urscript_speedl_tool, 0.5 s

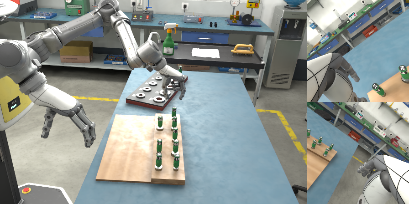R -207 433 637, 0 100 0, 99 0 -15, 104, tips 9 -10 133, 25 112 135, 7 113 135, -11 113 131. L 112 569 1161, 5 100 0, -100 5 3, 25, tips 14 -22 134, 16 -79 136, 7 -47 80, -11 -44 71. Base. Camera 694, 2 46 89, 100 -3 0

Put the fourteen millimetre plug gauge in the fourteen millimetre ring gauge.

speedl(in_tool([-0.001, 0.000, 0.000, 0.00, 0.00, 0.00]), a=5) # right
rq_move(0) # right
set_thumb([0.000, 0.000, 0.000]) # right
set_index([0.000, 0.000, 0.000]) # right
set_middle([0.000, 0.000, 0.000]) # right
set_ring([0.000, 0.000, 0.000]) # right
speedl(in_tool([0.046, -0.002, 0.016, 0.01, 0.00, 0.03]), a=5) # left
rq_move(194) # left
set_thumb([0.000, 0.000, 0.000]) # left
set_index([0.000, 0.000, 0.000]) # left
set_middle([0.000, 0.000, 0.000]) # left
set_ring([0.000, 0.000, 0.000]) # left
set_base([0.000, 0.000, 0.000])
